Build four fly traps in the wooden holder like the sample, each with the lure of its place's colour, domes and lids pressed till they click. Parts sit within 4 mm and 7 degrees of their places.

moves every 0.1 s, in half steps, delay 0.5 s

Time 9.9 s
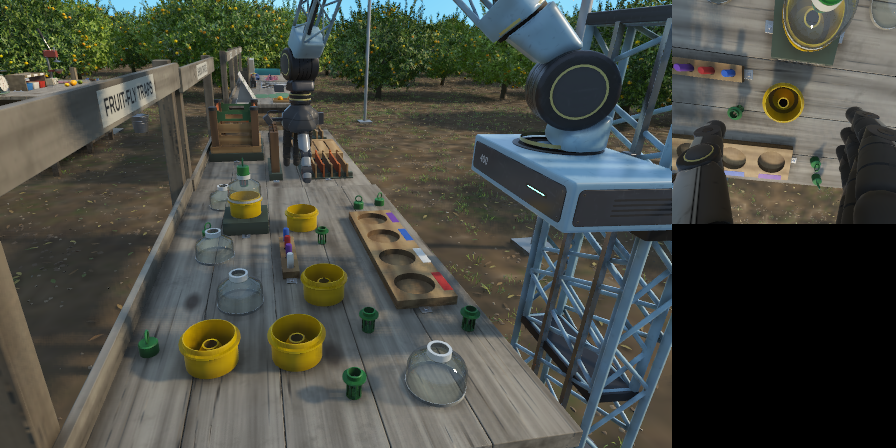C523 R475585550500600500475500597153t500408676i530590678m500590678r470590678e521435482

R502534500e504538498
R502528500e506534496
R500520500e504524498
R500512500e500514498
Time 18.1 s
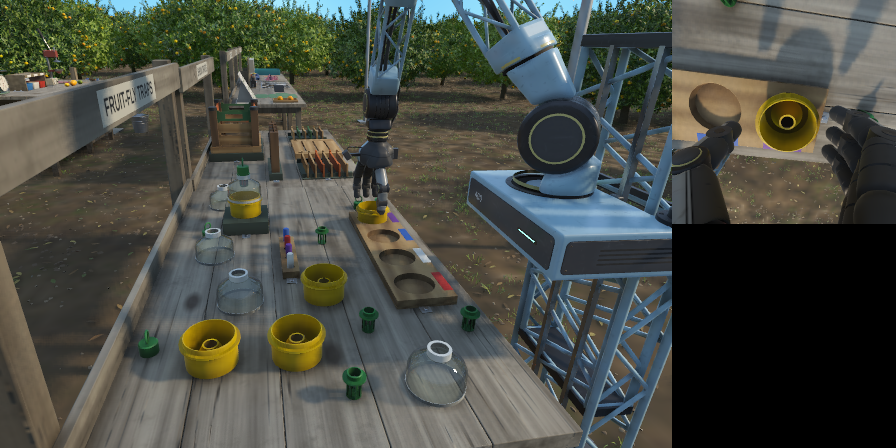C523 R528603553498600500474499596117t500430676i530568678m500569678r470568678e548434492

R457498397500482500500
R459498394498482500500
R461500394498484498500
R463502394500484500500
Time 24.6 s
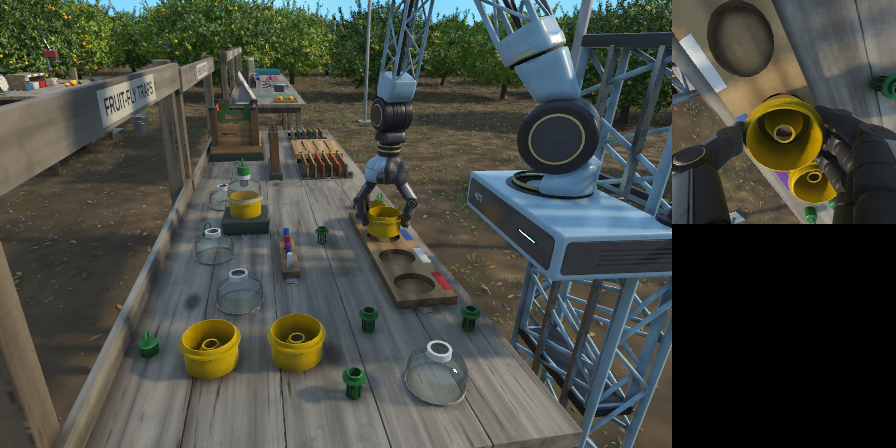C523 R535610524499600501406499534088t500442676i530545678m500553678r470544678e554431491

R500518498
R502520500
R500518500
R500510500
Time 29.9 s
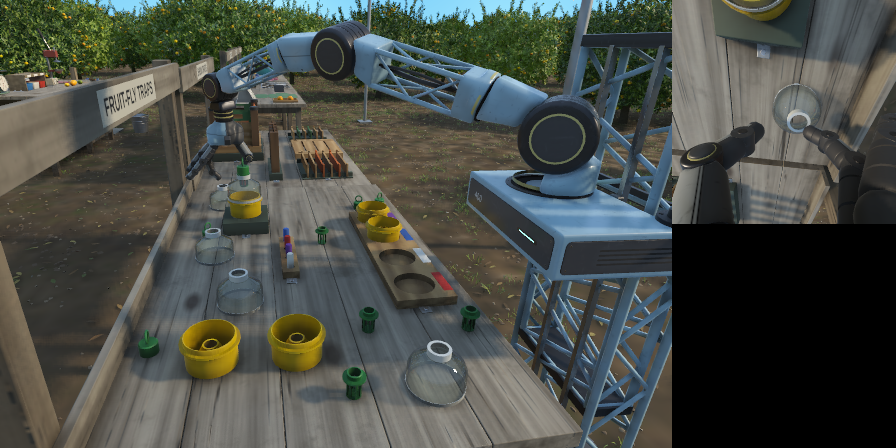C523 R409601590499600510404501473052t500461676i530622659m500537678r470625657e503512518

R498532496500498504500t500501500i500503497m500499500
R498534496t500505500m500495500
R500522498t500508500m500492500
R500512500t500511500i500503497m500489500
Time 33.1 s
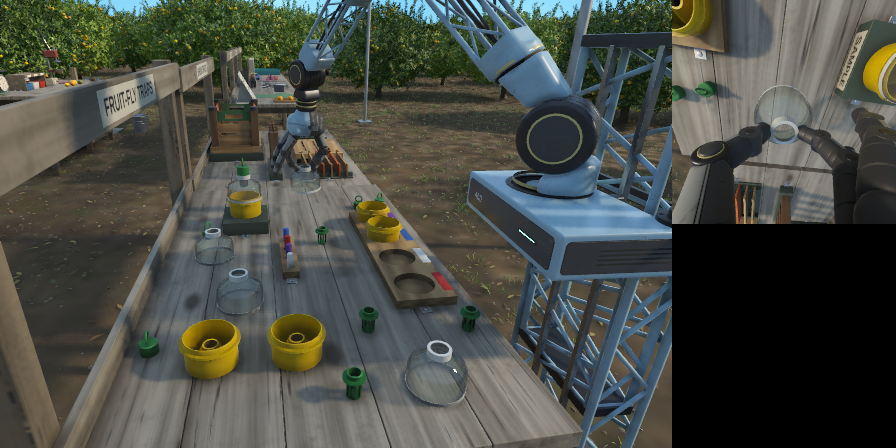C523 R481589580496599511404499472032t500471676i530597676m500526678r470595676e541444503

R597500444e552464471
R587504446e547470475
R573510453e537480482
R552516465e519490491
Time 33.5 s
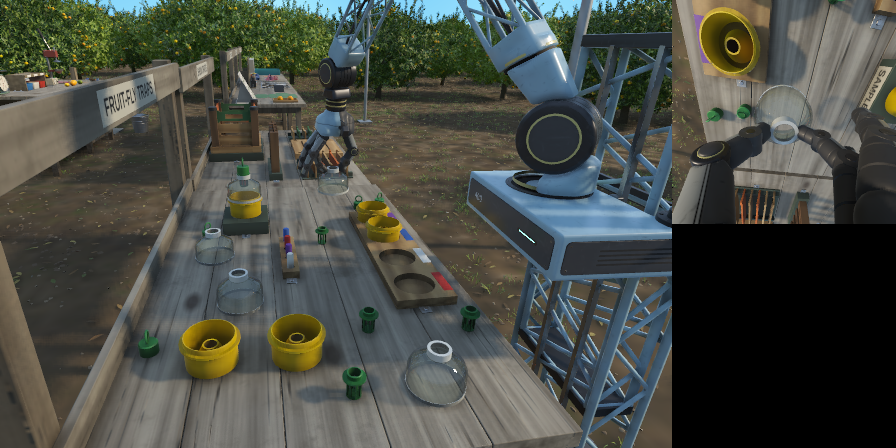C523 R503587571496599511404499472032t500471676i530597676m500526678r470595676e554434497

R531516478
R513510491
R504504498
hold
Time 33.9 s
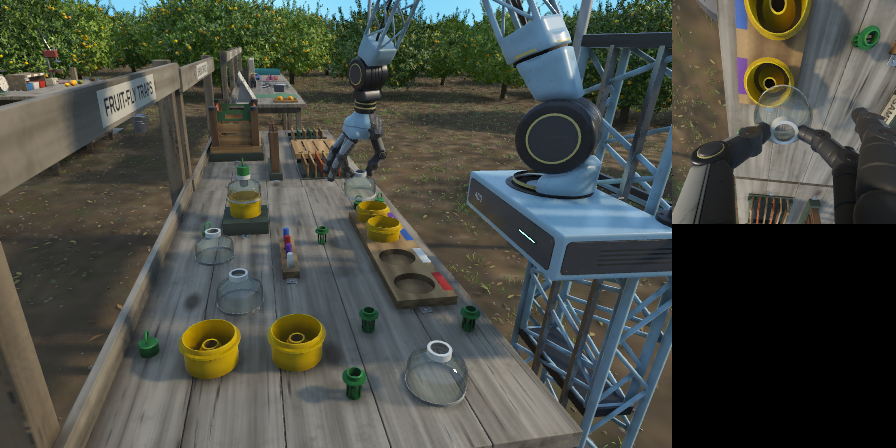C523 R523588560496599511404500473032t500471676i530597676m500526678r470595676e564427492

hold
R502508500494500502500
R504516500490500507500
R504520502492500506500
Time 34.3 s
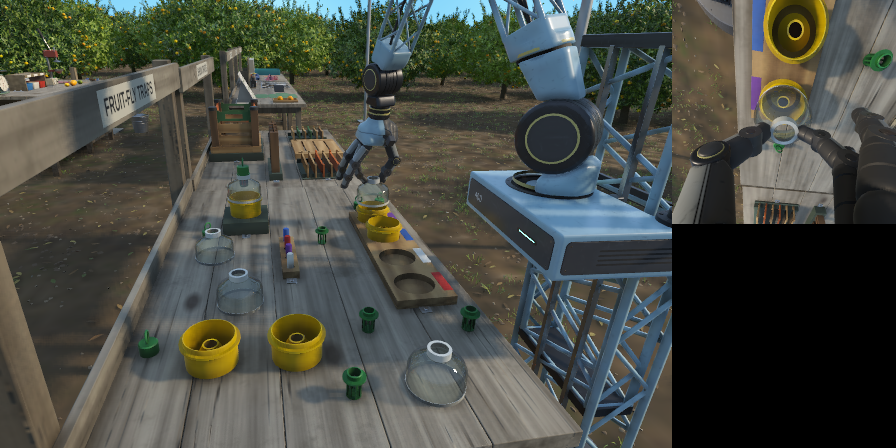C523 R529590556497599511404500473032t500471676i530597676m500526678r470595676e565427492

R502520502
R500520498
R500522500
R500522500
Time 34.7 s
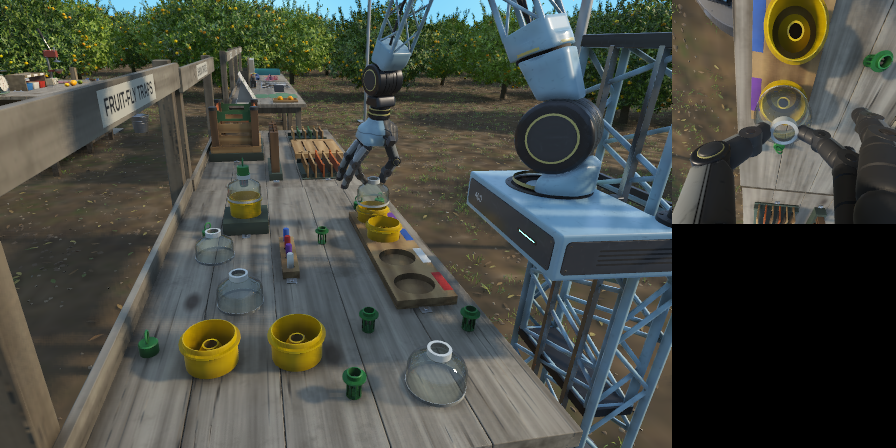C523 R529591556496600508404498473032t500471676i530597676m500526678r470595676e566427495

R502528500
hold
Rt500508498m500487497r500501500
Rt500504499i500504498m500492499r500505498
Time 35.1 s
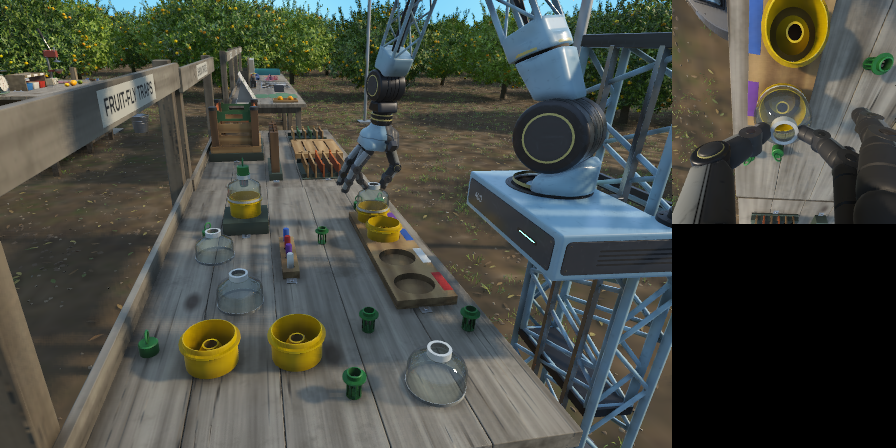C523 R529595556494600506404496473032t500471676i530597676m500526678r470595676e565429499

Ri500508495r500510495
Rt500503500i500507496m500494500r500507496
R500510500t500501500i500499500m500498500r500499500
R500498500t500500501i500494503m500500501r500493503
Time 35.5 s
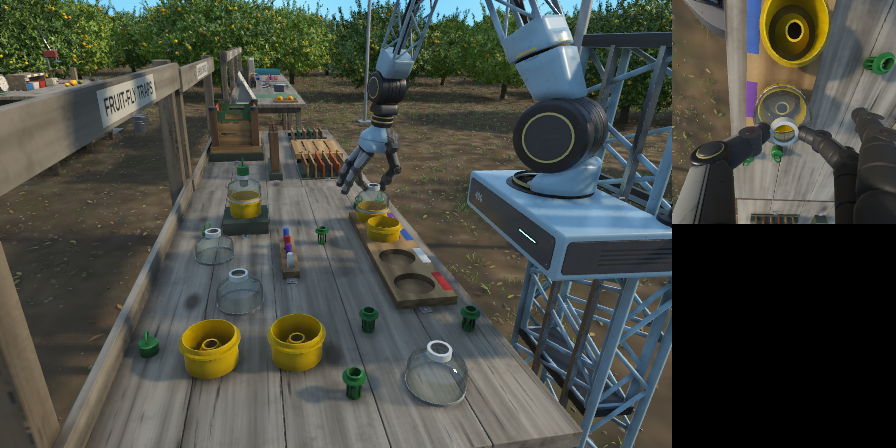C523 R529596556493600506404494473032t500472675i530597676m500527677r470595676e566429500

R500496500
Rt500499500m500501500
R500498500
Rt500497499m500503499
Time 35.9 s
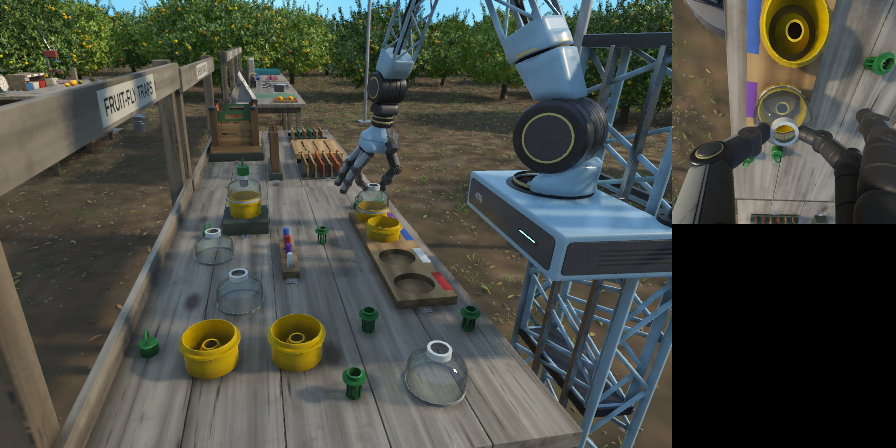C523 R529596556493600506404495473033t500471675i530603672m500527676r470603672e566429500

Rt500492500i500509496m500507500r500509496
Ri500515491r500518490
Ri500516490r500517490
R500496498i500516489m500502501r500516489
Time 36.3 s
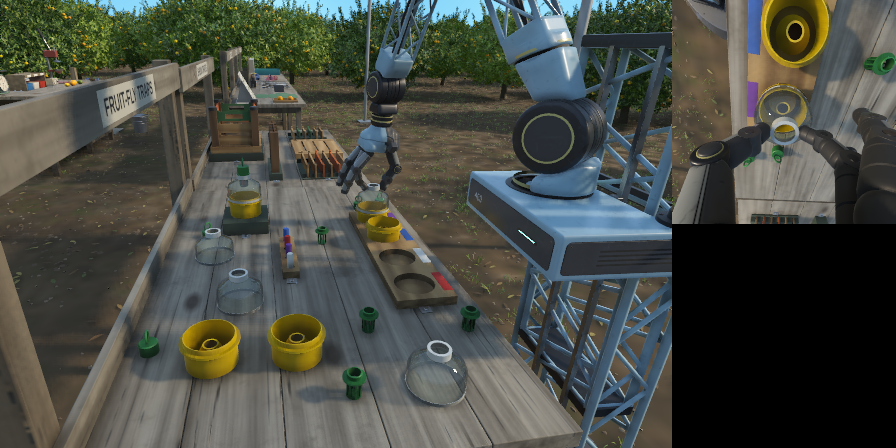C523 R529596556494600506404496473036t500470676i530597675m500529677r470596675e565429499

R500478498i500513491r500512491
R494458496t500499500i500510492r500509493
R471452484r500506495
R442458468498502498500
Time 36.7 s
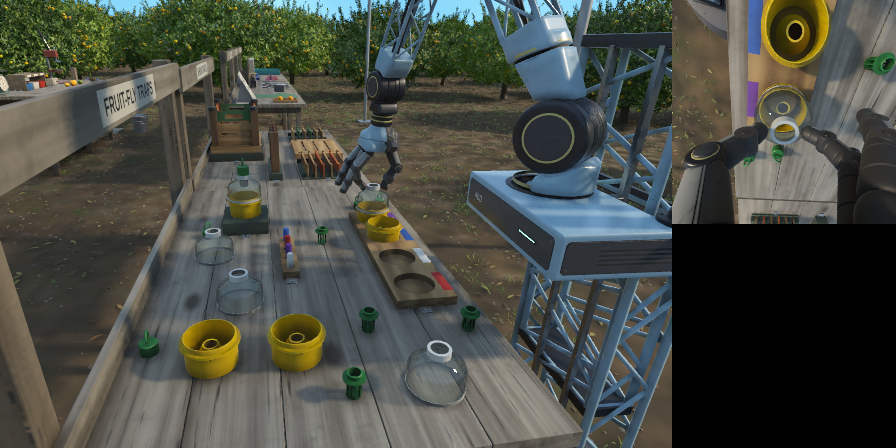C523 R529595556494600506404496473048t500464675i530607670m500535677r470608669e565429499

R417474455i500504496
R407486450
R406496448498502498500
R404500448498502498500i500503497
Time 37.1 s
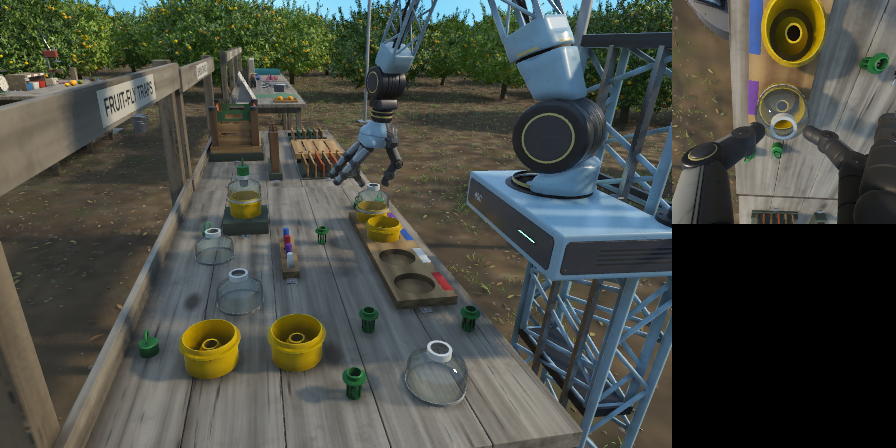C523 R528590555493600506404495473051t500462675i530622659m500536678r470622659e568426494

R405504450
R404506448498502498500
R404508448i500503497
R403510448
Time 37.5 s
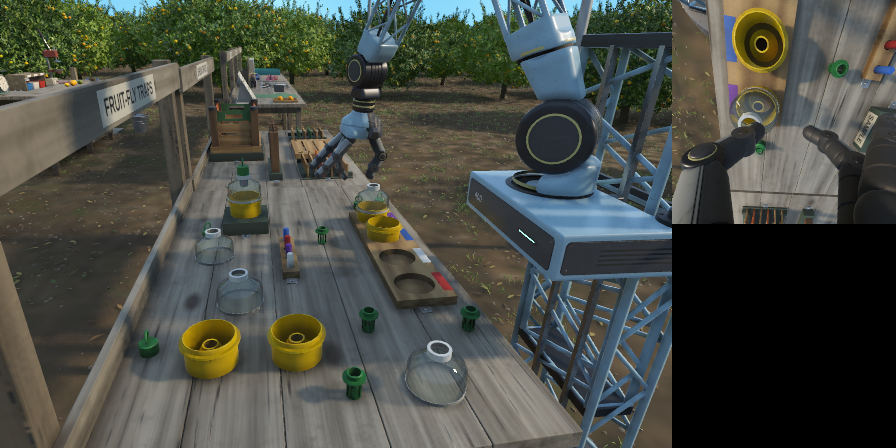C523 R511585546495600505404496474051t500462675i530621660m500536678r470624657e562426487

R404512448498502500500i500503497e444526475
R404512448i500503497
R404514448i500503497
R407516450498502500500i500507494
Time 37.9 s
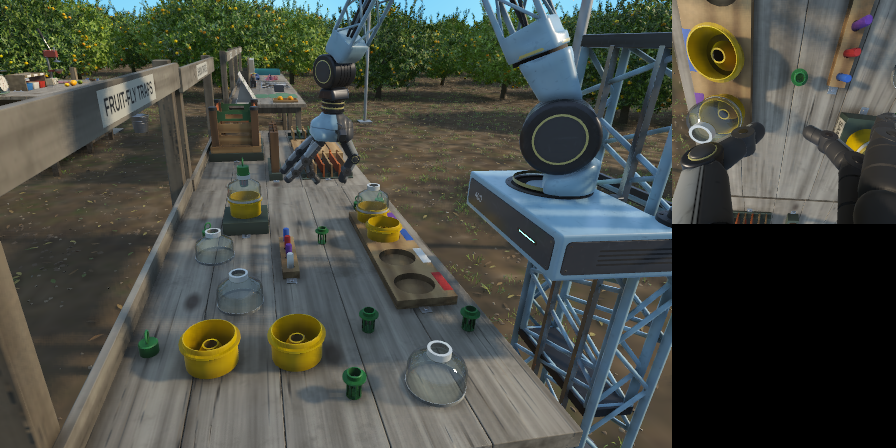C523 R491585535497600504403498475051t500462675i530620661m500536678r470624657e551430482

R407518450
R404518448498502498500
R406520448i500503497
R406522448
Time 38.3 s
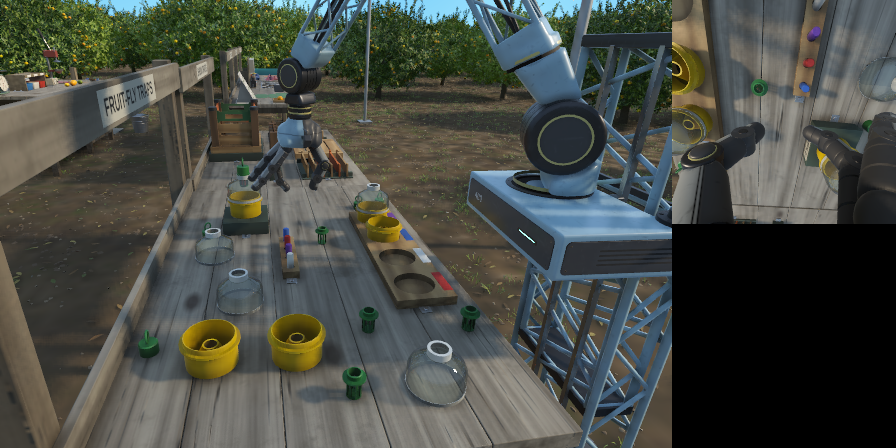C523 R471588524498600503403499477051t500462675i530618663m500536678r470624657e539436477

R407526450498500500500
R409526452498502500500
R417530455
R431530462
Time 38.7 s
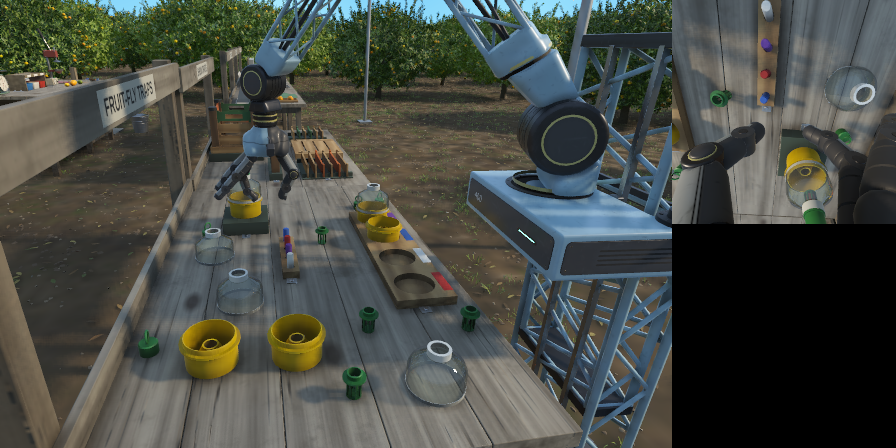C523 R452591513500600502402500478051t500462675i530624657m500536678r470624657e526445473

R452528473
R471524486
R488514495498502500500
R496504498
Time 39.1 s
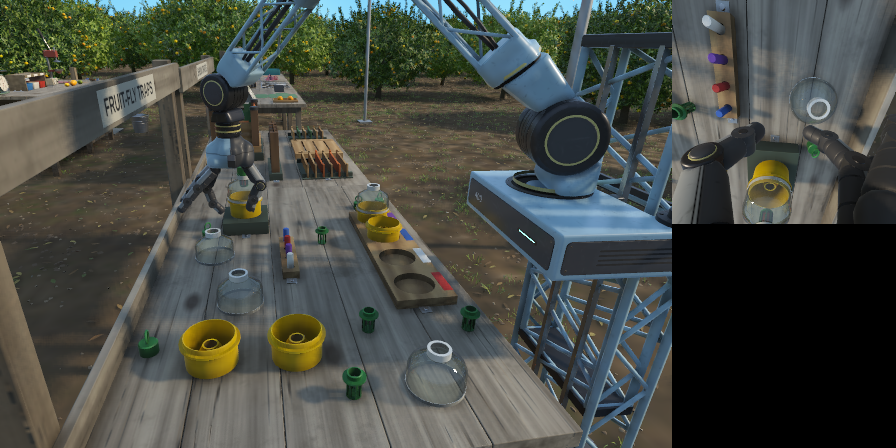C523 R432597502501600501402501479051t500462675i530624657m500536678r470624657e515456469

hold
hold
R502516500500498502500
R502532502t500501500m500498500
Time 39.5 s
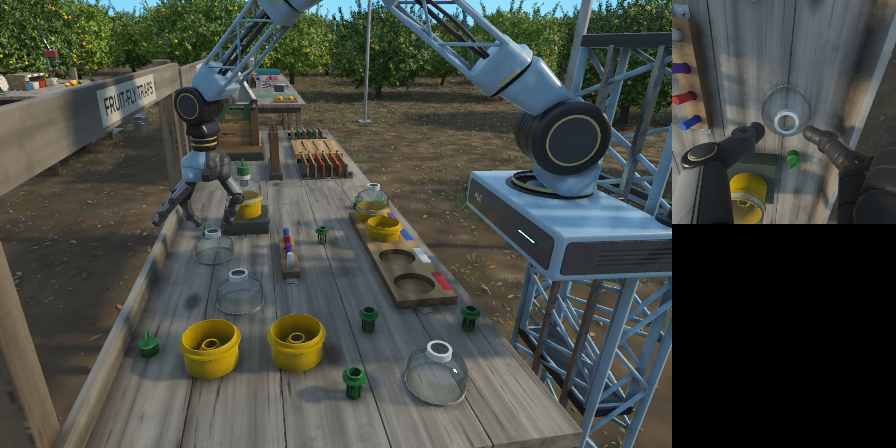C523 R423602497500600501402501479051t500462675i530625657m500536678r470624657e509463468

R502534502500500502500t500505500m500495500
R500524500t500508500m500492500
Rt500511500m500490500
R500504500t500508500m500493500
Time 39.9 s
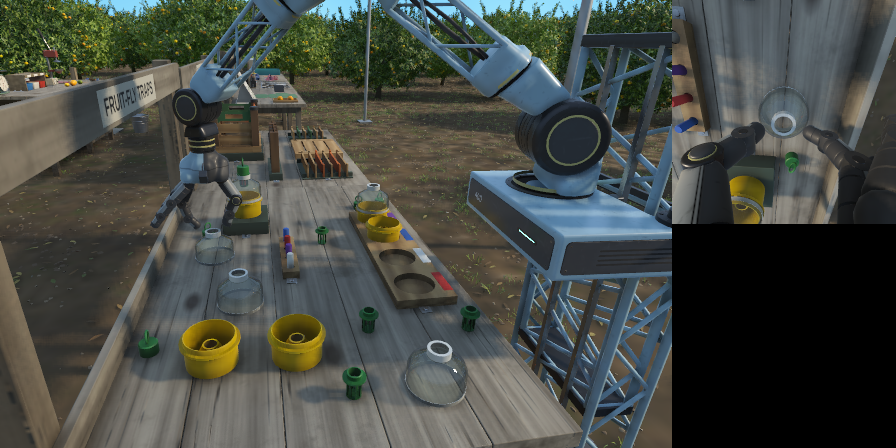C523 R423603497501600500402501480051t500462675i530625657m500536678r470624657e509463468

Rt500503500i500499501m500495499r500499501
Rt500505498i500493506m500489496r500494505
Rt500509497m500482494r500493506
Rt500510497i500492506r500492506
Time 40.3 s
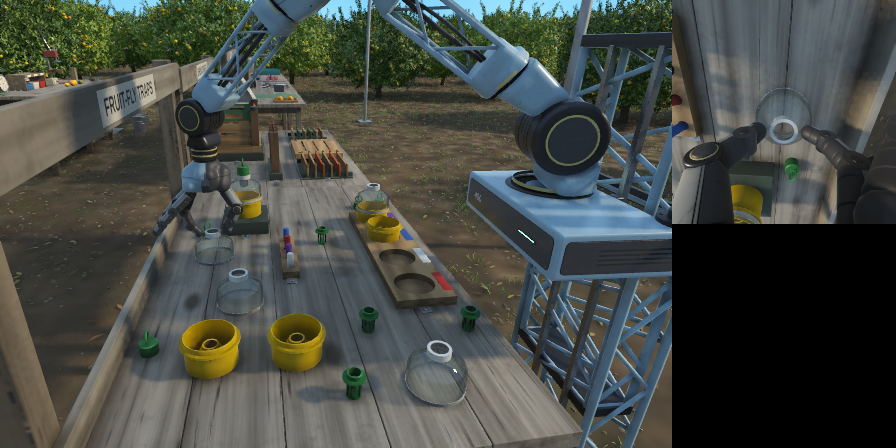C523 R423609497499600500402499480041t500467675i530625657m500531678r470624657e507465469

R502496500t500511497i500492506m500483495r500492506
R502476500i500492506r500492506
R506454502i500492505r500492505e519474489
R531440508i500492505r500492505
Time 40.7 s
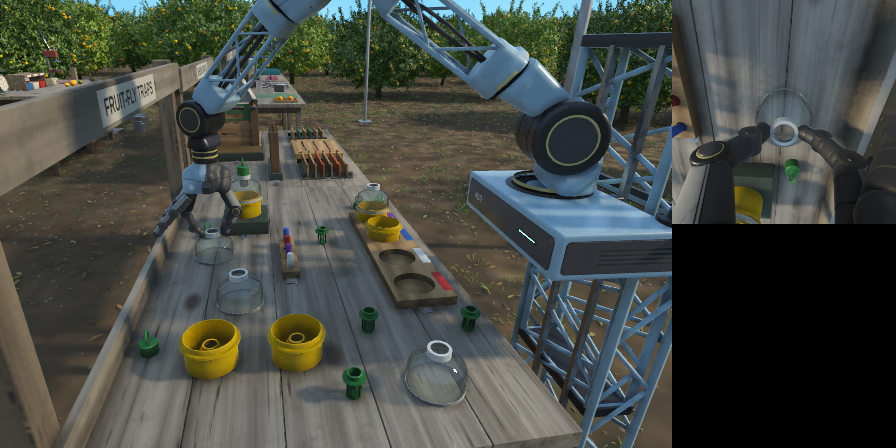C523 R423609497499600500402499480033t500471676i530621660m500526678r470621660e507465469

R563440514i500492505r500492505
R590446522i500492505r500492505
R602456524i500492505r500492505
R606466523
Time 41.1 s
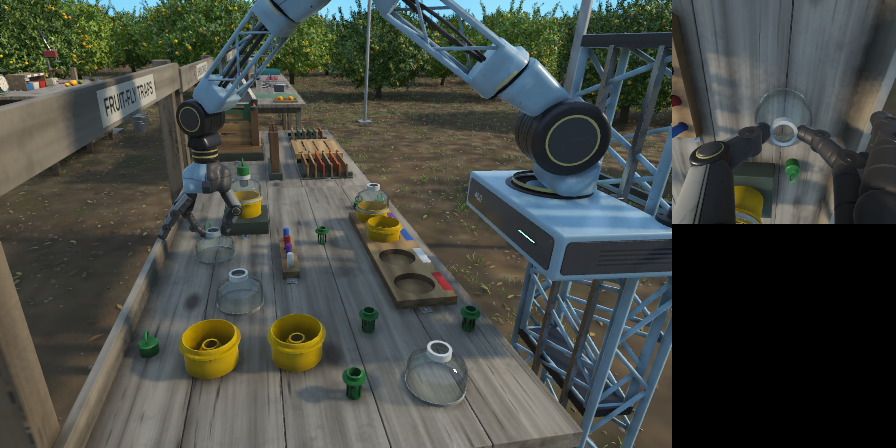C523 R424606497499600500402499480032t500471675i530612667m500526678r470612667e509463468

R608470523
R610474525
R612478527
R610482525
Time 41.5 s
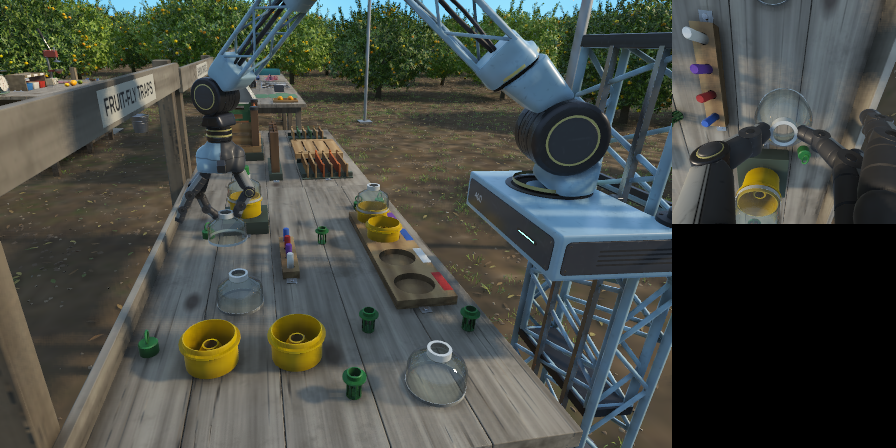C523 R437595501499600500402499479032t500471675i530602673m500526678r470602673e522449469

R610482525
R612484525
R612486527
R612488525
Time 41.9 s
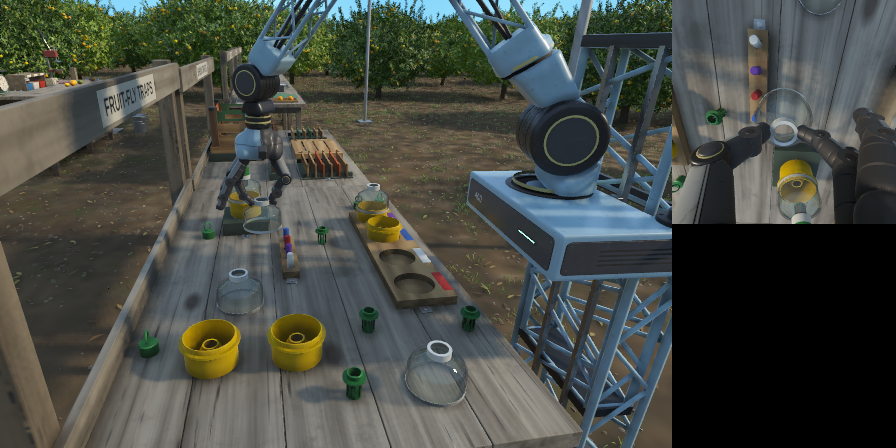C523 R460589506498600500402498479032t500471675i530598675m500526678r470598675e537437471

R610490525
R612494527500502500500
R612498527
R612502527
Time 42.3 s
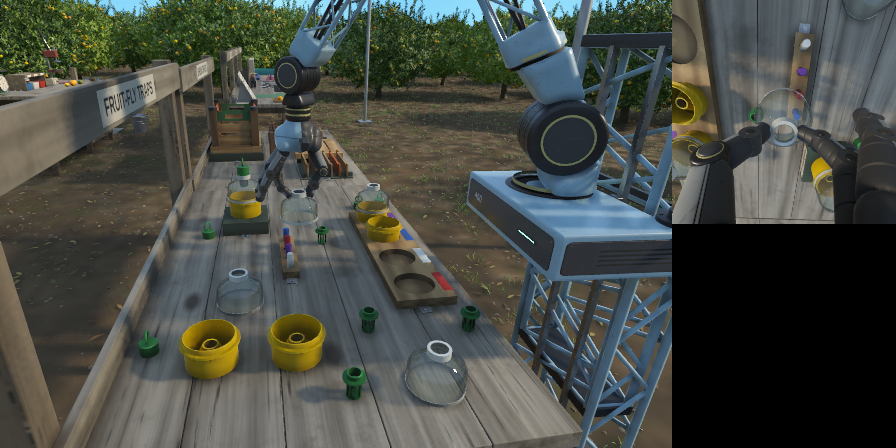C523 R483585511498600500402499479032t500471675i530598676m500526678r470598675e552428473

R608506525
R598514522
R583520519
R557526512500500498500
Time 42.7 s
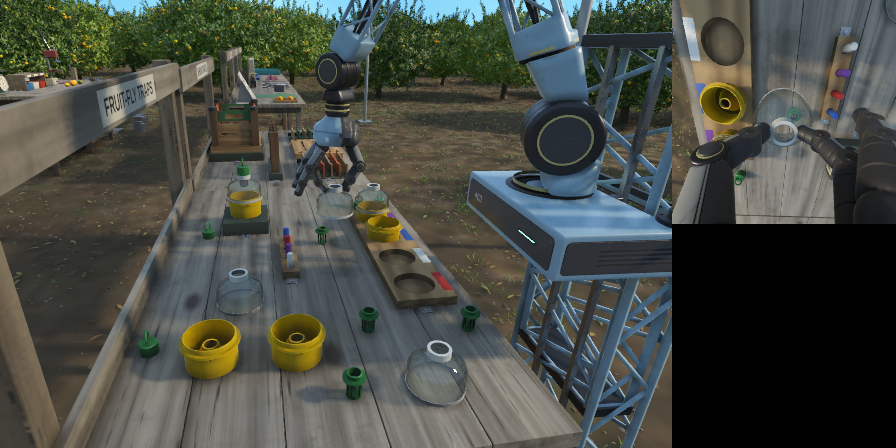C523 R506584517498600500402498480032t500471675i530598676m500526678r470598675e566422475

R533526508
R512518503
R504506502
hold
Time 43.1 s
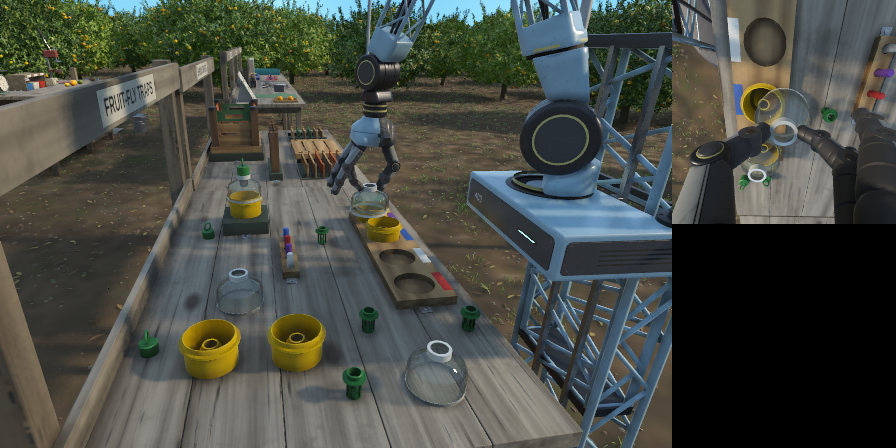C523 R528586522498600500402498480032t500471675i530598676m500526678r470598675e574420477

hold
R500508500
R502516500
R502520500
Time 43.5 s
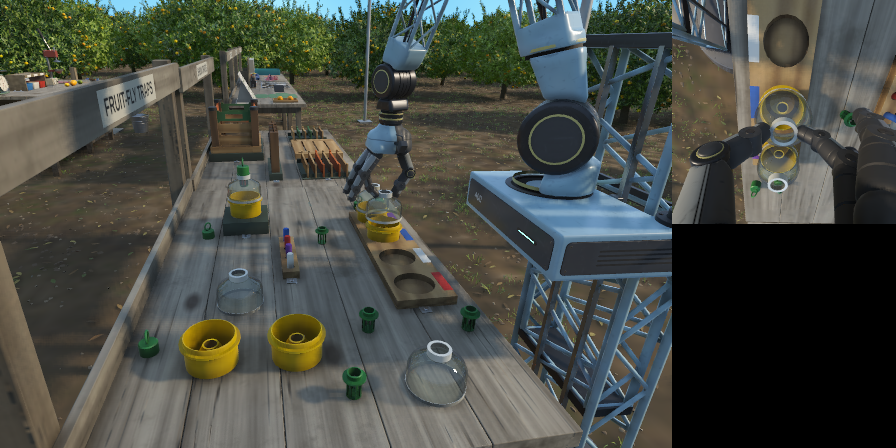C523 R534590524498600500402498480032t500471675i530598676m500526678r470598675e573421480

R500520500
R500520500
R500522500
R502522500
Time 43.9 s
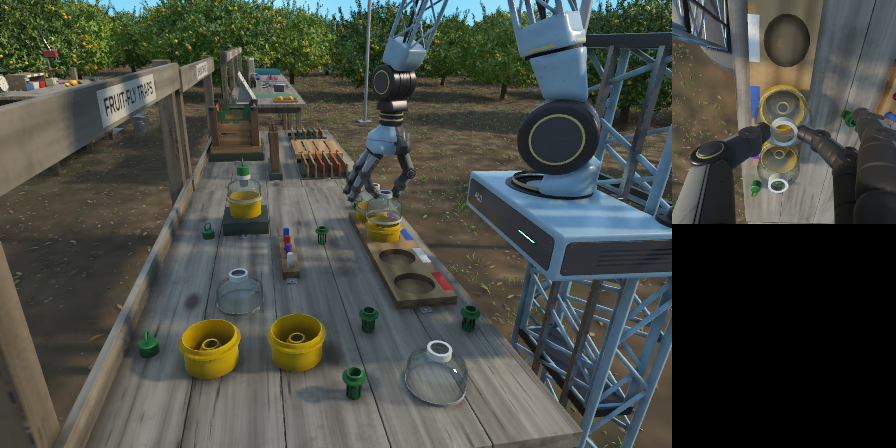C523 R534591524498600500402499480032t500471675i530598676m500526678r470598675e571422481

R502526500e475512516
Rt500509498i500501499m500486497e475512514
R502524500t500504499i500503498m500492499r500502498
Rt500504499i500506496m500494500r500506496
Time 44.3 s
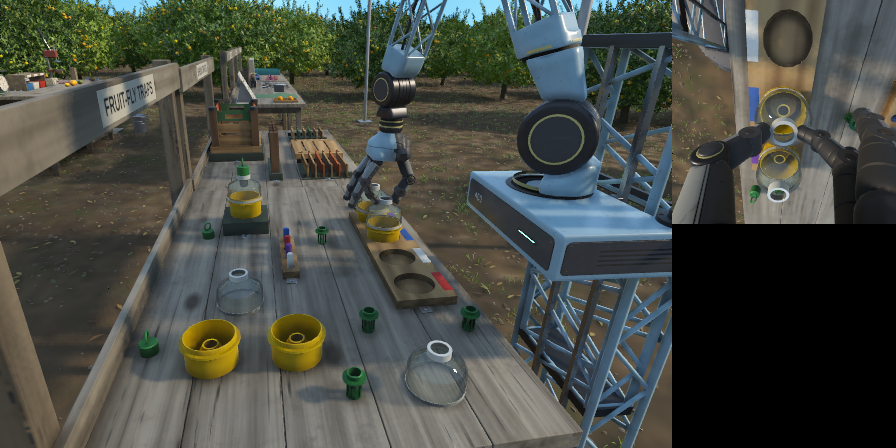C523 R534596524499600500402499480031t500471675i530598676m500526677r470598675e568423484

Ri500509495r500509494
R502520500i500508495r500509495
R502508500t500501500i500509494m500497501r500510494
R502498500t500495501i500513491m500505503r500514491
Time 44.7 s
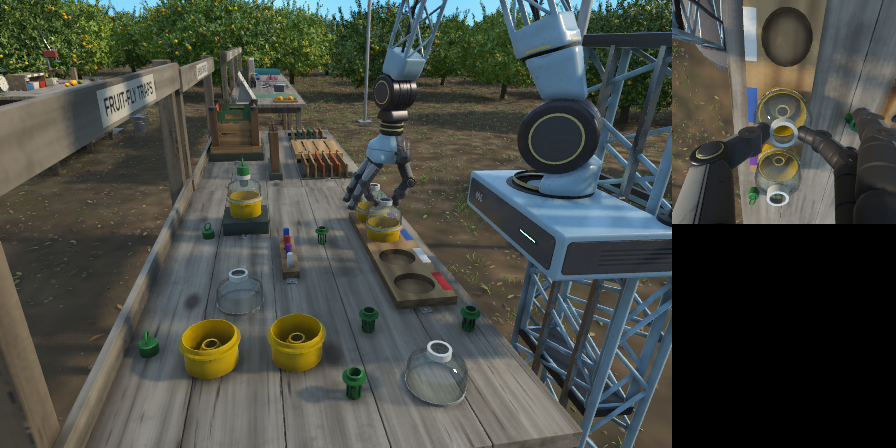C523 R534596524497600500402497480032t500471675i530598675m500526676r470598675e568423484

R500496500t500491501i500515489m500509502r500516488
Rt500491501i500512491m500510502
Ri500507494r500507494
Rm500503500
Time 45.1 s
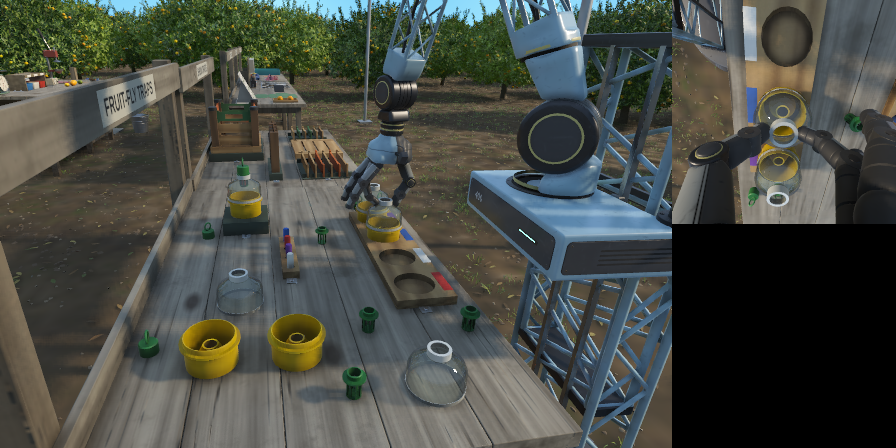C523 R534596524497600500402497480033t500471675i530607670m500526675r470607670e568423484

R500496500
R498480494
R495460486500502500500
R488448463500508500500
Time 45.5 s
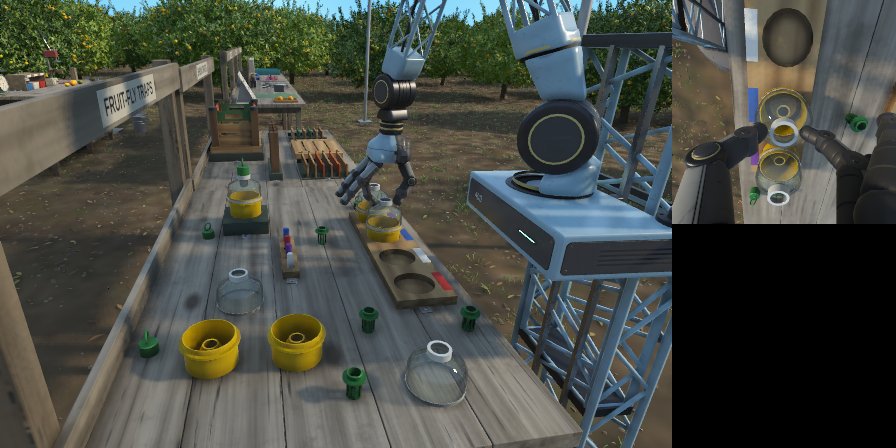C523 R534596524498600500402498480049t500463676i530622659m500535678r470623658e568423483

R478446439500512500500
R471458418500514498500
R470472404500516498500
R471486398500518500500
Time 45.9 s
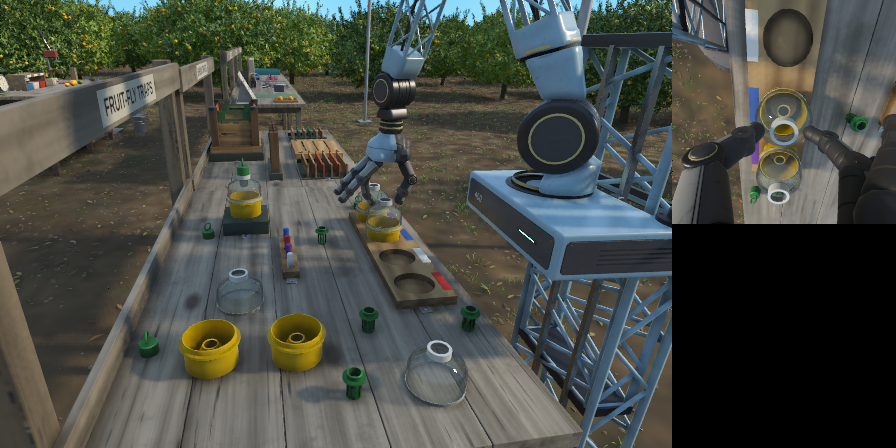C523 R534593523498600500402498480052t500461676i530624657m500536678r470625657e571421480

R471494398498520500500
R473500397498520500500
R475506395498518500500
R479510395498518500500
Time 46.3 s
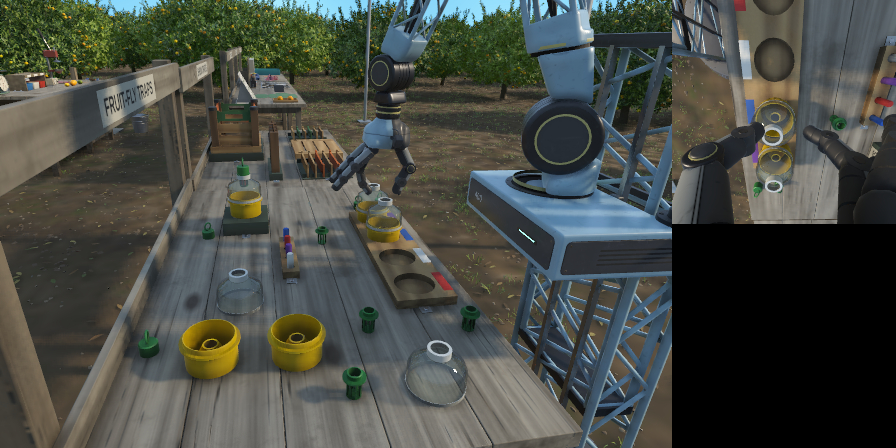C523 R530583510499600501401499489052t500461676i530624657m500537678r470625657e580417468

R481514395498520500500
R483518397498520500500
R485522395498518500500
R487526397498518500500
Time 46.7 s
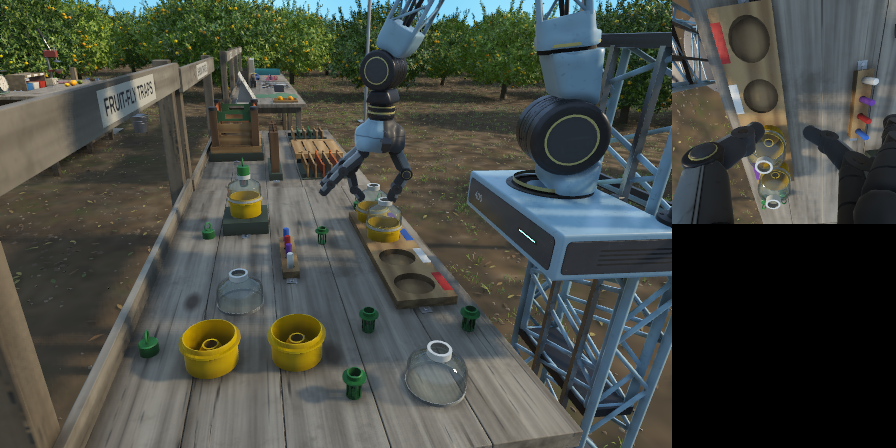C523 R524582488499600501400499503052t500461676i530624657m500537678r470625657e582416461

R489530396498518500500
R492534398498518500500
R494538400498518500500
R496544404498518500500
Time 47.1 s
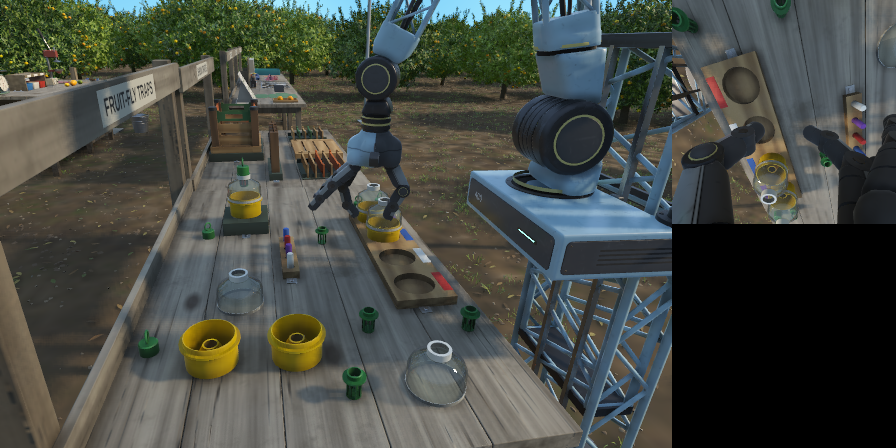C523 R520585466500600501401499517052t500461676i530624657m500537678r470625657e578417455

R498550408498516500500
R499556422498512500500
R500556440498510500500
R502548464
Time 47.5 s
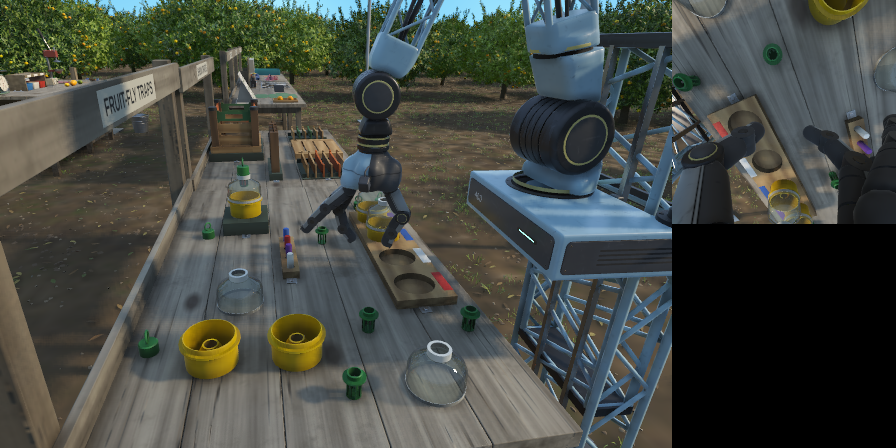C523 R518592444500600501404500529052t500461676i530624657m500537678r470625657e569420445

R501536482498504502500
R500520494
hold
R500500500498500500500
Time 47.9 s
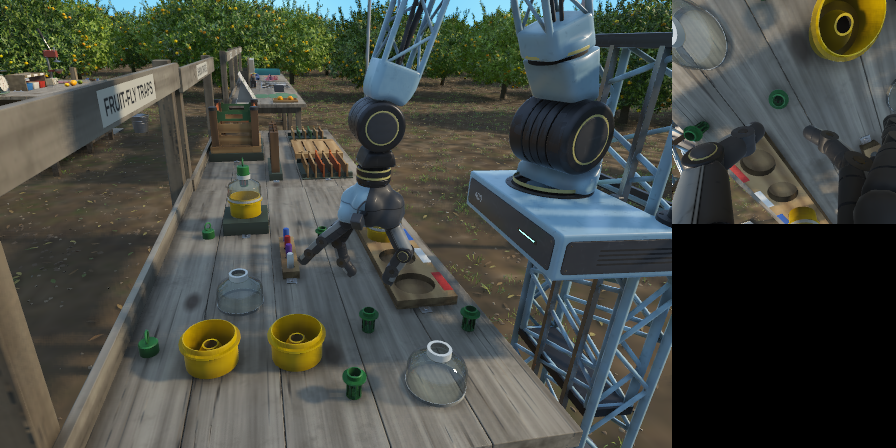C523 R518603427501600501408500539052t500461676i530624657m500537678r470625657e557427432

hold
hold
R500520502
R502540504498500500500t500502500m500498500
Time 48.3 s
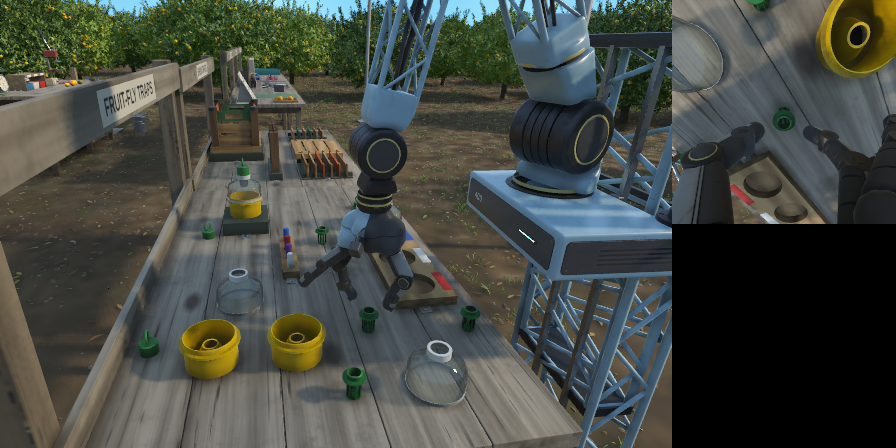C523 R518609423500600501409500542052t500461676i530624657m500537678r470625657e552430430

R500544502t500506500m500495500
R500532502t500509500m500492500
R502516500t500511500m500490500
Rt500502500m500498500
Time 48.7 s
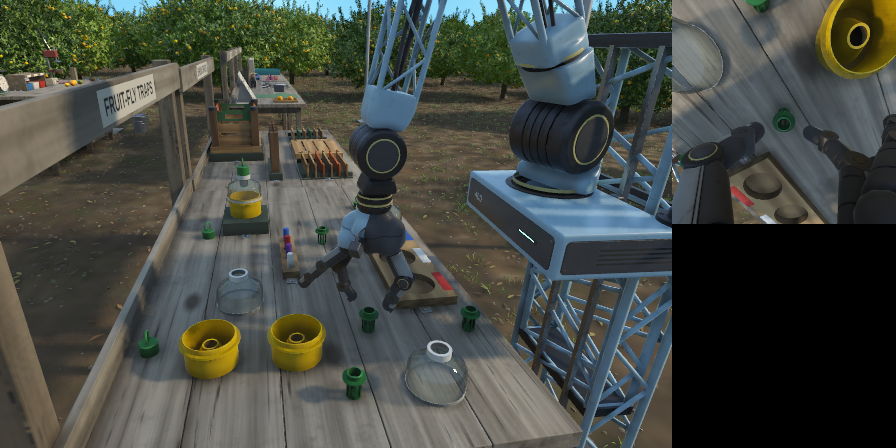C523 R518609423500600500409500542052t500461676i530624657m500537678r470625657e550431430

Rt500505499i500497503m500494499r500496503
Rt500505498i500493506m500491497r500493506
Rt500506498i500493506r500493506
Rt500506498i500492506m500491498r500492506
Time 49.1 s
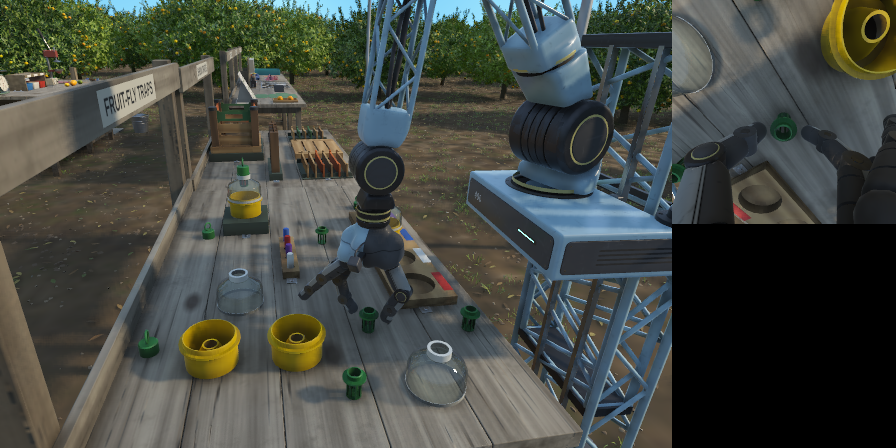C523 R518617423500600500409500542041t500467676i530624657m500531678r470625657e542435430

R500496500i500492506m500492498r500492506
R500478500i500492506r500492506
R498458506i500492505r500492505
R494446532i500492505r500492505
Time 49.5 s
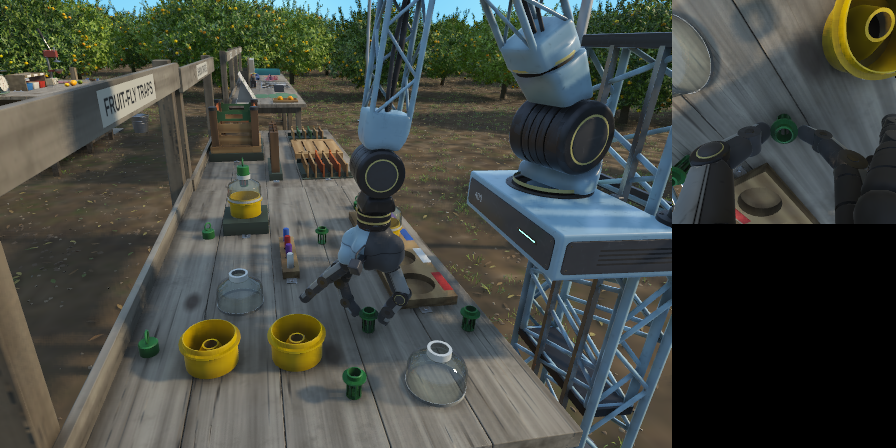C523 R518618423500600499409500542034t500470676i530620661m500527678r470620660e542435430

R488444561i500492505r500492505
R483450583i500492505r500492505
R484454593i500493504r500492504
R488460599
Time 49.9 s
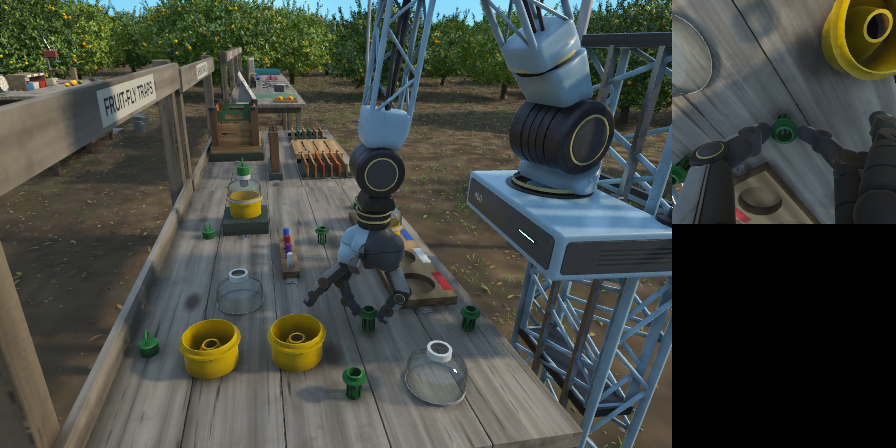C523 R518615423500600499409500542033t500471675i530611668m500527678r470611667e547432431

R490462601502500500500
R496464600i500498501r500497501
R498466600
R504468600
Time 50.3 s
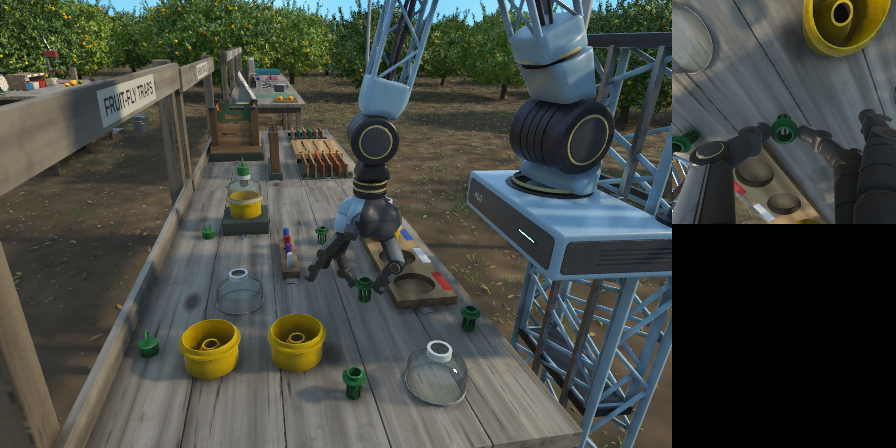C523 R516604436500600499409500542033t500471675i530602673m500527678r470602673e556425443

R508468602
R514468601
R516470601
R520472601
